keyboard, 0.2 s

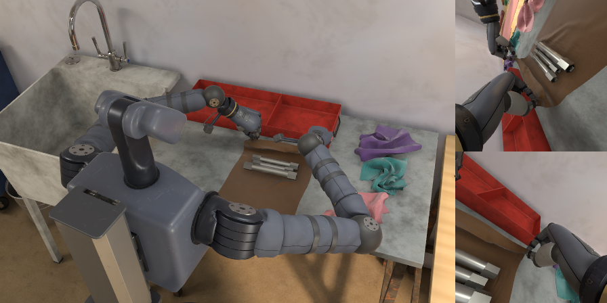R 223 1078 1149, 10 96 28, 34 -30 89, 0, tips 13 43 122, 17 52 124, 7 45 63, -10 43 56, -22 42 51. L 23 1083 1232, 18 91 36, -89 0 45, 0, tips 15 -40 123, 17 -54 124, 7 -46 62, -10 -44 55, -22 -42 50. Base. Camera 1141, -4 68 73, 100 6 0

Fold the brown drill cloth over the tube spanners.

R> r1 s2 L> a2 r1 s2 middle 0 1 1
